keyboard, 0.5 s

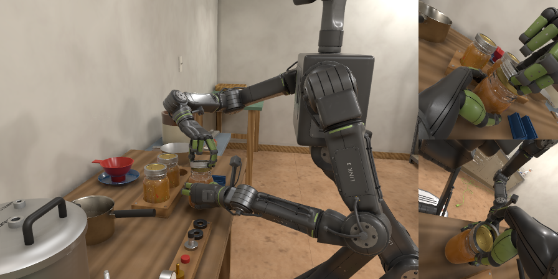R -21 354 976, 2 97 -23, 74 -16 -65, 66, tips 15 6 125, 24 87 125, 6 87 125, -10 43 56, -22 41 51. L -20 435 965, -6 31 95, 100 -1 7, 72, tips 15 -6 124, 24 -93 125, 6 -93 125, -10 -43 56, -22 -42 51. Base. Camera 500, 0 27 96, 100 -1 0

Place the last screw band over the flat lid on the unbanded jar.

R> f5 s5 i9 j1 x15 L> x15 thumb -1 9 3 index 1 -4 1 middle 0 -4 2
